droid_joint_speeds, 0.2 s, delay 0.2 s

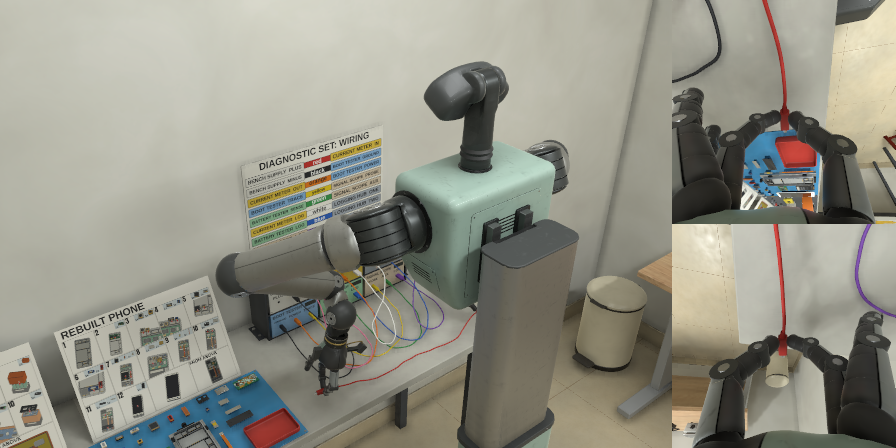R joints 64 57 -119 117 -55 -44 130, 298 -330 62, 7 -19 -98, 96 28 1, 7, tips 0 -14 144, 23 87 141, 0 10 146, -23 86 141. L joints 61 39 -116 116 -71 -45 156, 294 236 63, 6 20 -98, -97 25 -1, 7, tips 0 14 145, 23 -88 140, 0 -11 147, -23 -82 143. Torso joints 924. Base. Camera -790 902 1299, 72 -48 -50, -56 -83 -3

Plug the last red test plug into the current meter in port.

[0.28, -0.29, -0.04, 0.12, -0.25, 0.10, -0.19, 1.00, 0.000, 0.000, 0.000, 0.000, 0.000, 0.000, 0.000, 0.000, 0.000, 0.000, 0.000, 0.000, 0.23, -0.03, 0.02, 0.07, -0.08, 0.09, -0.56, 1.00, 0.000, 0.000, 0.000, 0.000, 0.008, 0.001, 0.000, 0.000, 0.000, 0.000, 0.000, 0.000, 0.000, 0.000, 0.000, 0.00]
